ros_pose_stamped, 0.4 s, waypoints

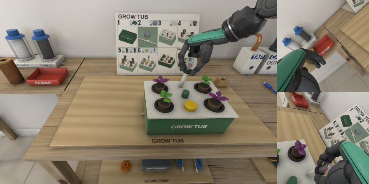R 538 -208 175, 1 13 -99, 78 62 9, 18, tips 15 29 125, 24 61 125, 6 62 125, -10 41 60, -21 40 55. L 458 381 233, 0 1 -100, -99 17 0, 68, tips 15 -5 124, 24 -88 126, 6 -88 125, -10 -40 66, -22 -39 59. Base. Head -6 29. Camera 174 -9 389, 77 -9 -63, -10 -100 2
right_pose: {position: {x: 0.5379, y: -0.2077, z: 0.1752}, orientation: {x: -0.434, y: -0.899, z: -0.060, w: 0.024}}
right_gripper: {position: 0.0178}
right_thumb: {thumb_x: 0.0153, thumb_y: 0.0286, thumb_z: 0.1246}
right_index: {index_x: 0.0241, index_y: 0.0613, index_z: 0.1251}
right_middle: {middle_x: 0.0061, middle_y: 0.0616, middle_z: 0.1251}
right_ring: {ring_x: -0.0098, ring_y: 0.0408, ring_z: 0.0602}
right_little: {little_x: -0.0214, little_y: 0.0401, little_z: 0.0545}
left_pose: {position: {x: 0.4578, y: 0.3807, z: 0.2325}, orientation: {x: -0.644, y: 0.765, z: 0.004, w: 0.005}}
left_gripper: {position: 0.0679}
left_thumb: {thumb_x: 0.0150, thumb_y: -0.0053, thumb_z: 0.1243}
left_index: {index_x: 0.0241, index_y: -0.0883, index_z: 0.1257}
left_middle: {middle_x: 0.0061, middle_y: -0.0881, middle_z: 0.1252}
left_ring: {ring_x: -0.0102, ring_y: -0.0399, ring_z: 0.0657}
left_little: {little_x: -0.0217, little_y: -0.0391, little_z: 0.0594}
base: {forward: 0.0000, left: 0.0000, turn_left: 0.000}
head: {pan: -0.099, tilt: 0.500}

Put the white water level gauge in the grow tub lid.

right_pose: {position: {x: 0.5397, y: -0.1975, z: 0.1764}, orientation: {x: -0.435, y: -0.900, z: -0.001, w: -0.002}}
right_gripper: {position: 0.0035}
right_thumb: {thumb_x: 0.0152, thumb_y: 0.0337, thumb_z: 0.1231}
right_index: {index_x: 0.0235, index_y: 0.0582, index_z: 0.1243}
right_middle: {middle_x: 0.0060, middle_y: 0.0587, middle_z: 0.1241}
right_ring: {ring_x: -0.0099, ring_y: 0.0411, ring_z: 0.0595}
right_little: {little_x: -0.0212, little_y: 0.0404, little_z: 0.0538}
left_pose: {position: {x: 0.4581, y: 0.3809, z: 0.2322}, orientation: {x: -0.644, y: 0.765, z: 0.004, w: 0.005}}
left_gripper: {position: 0.0687}
left_thumb: {thumb_x: 0.0150, thumb_y: -0.0057, thumb_z: 0.1243}
left_index: {index_x: 0.0241, index_y: -0.0884, index_z: 0.1257}
left_middle: {middle_x: 0.0061, middle_y: -0.0875, middle_z: 0.1252}
left_ring: {ring_x: -0.0102, ring_y: -0.0398, ring_z: 0.0657}
left_little: {little_x: -0.0214, little_y: -0.0391, little_z: 0.0595}
base: {forward: 0.0000, left: 0.0006, turn_left: 0.000}
head: {pan: -0.087, tilt: 0.500}
